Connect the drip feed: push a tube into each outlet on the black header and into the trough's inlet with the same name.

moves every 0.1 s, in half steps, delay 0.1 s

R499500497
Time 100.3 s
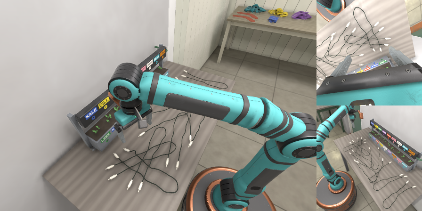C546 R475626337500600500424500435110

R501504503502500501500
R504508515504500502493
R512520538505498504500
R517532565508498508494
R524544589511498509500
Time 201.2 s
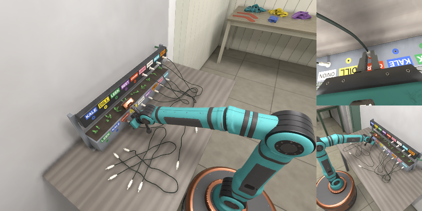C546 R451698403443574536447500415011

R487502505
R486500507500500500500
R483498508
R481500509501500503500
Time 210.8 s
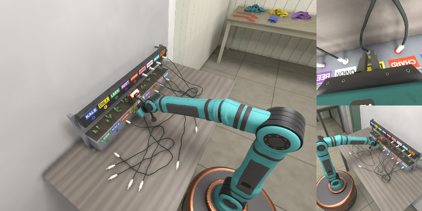C546 R458699423445575535446500416012

R489502504502500501500
R502500496500500500500
R504500495500500500500
hold
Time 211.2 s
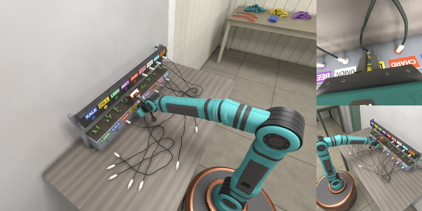C546 R458699423445576535446500416011

hold
R502498496500500500517
hold
R502496495
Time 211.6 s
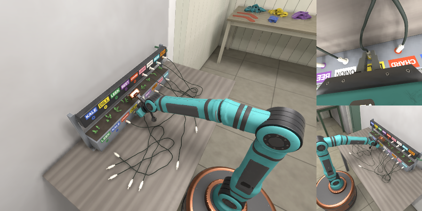C546 R459699423445576535446500416024

R502496495
R506492492501498498500
R514486489501494498500
R528474475500490500500
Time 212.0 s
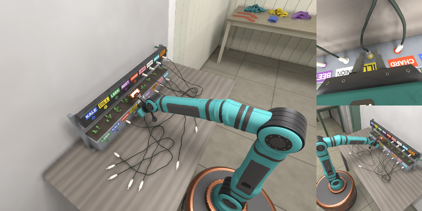C546 R460698423445576535447500415028

R543466462500486500500
R558464443499478497500
R570470426498470495500
R578480408497462492500
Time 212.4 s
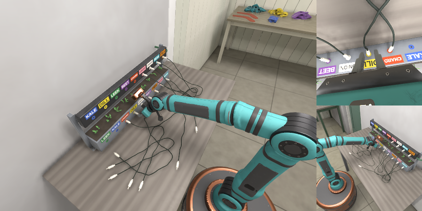C546 R470692414442577527458501409028

R583488397495456491500
R584496389496452489500
R586498385497450488500
R586498381498446486500
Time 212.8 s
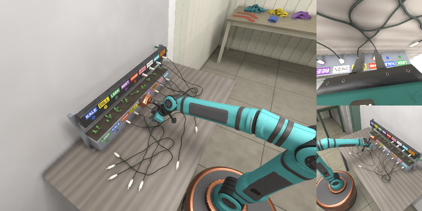C546 R485690395441581509485501401028

R586498381498444484500
R584498380500442485500
R582496379500440485500
R581496376503436484500
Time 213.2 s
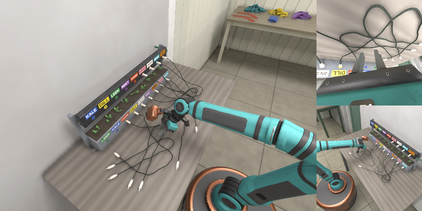C546 R500690374449585490520501402028

R577496376504432482500
R573498379505428483500
R566500385507426484500
R556506398508428486500
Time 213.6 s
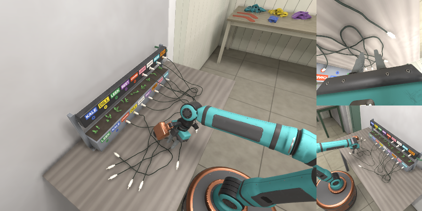C546 R512689356463590477555501416028

R544514417508434488500
R527526444506446492500
R515532467502460495500
R505530485502476496500
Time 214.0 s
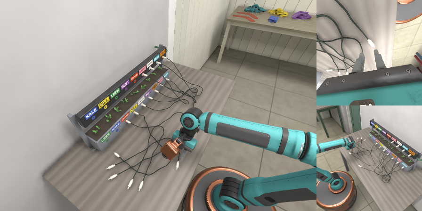C546 R520692342479593470583501444028

R501522492501488498500
hold
R501504498500498500500
hold
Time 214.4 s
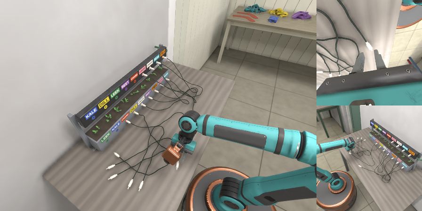C546 R520696341482593469587500451028

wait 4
R498502499
hold
hold
hold
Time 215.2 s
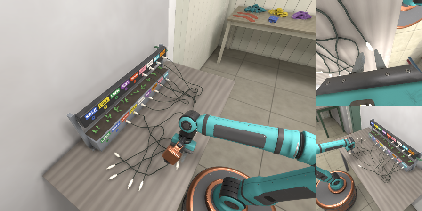C546 R520696341482593469587500451028

R497508497
R496518494
R495532491501498498500
R496544489
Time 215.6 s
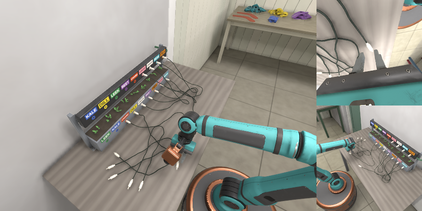C546 R520698341482593469587500451028

R496548489
R495544491
R497532492
R498520495
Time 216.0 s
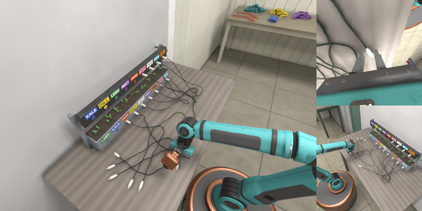C546 R519706339483594469588500452028

hold
hold
R499502497500500500472
hold
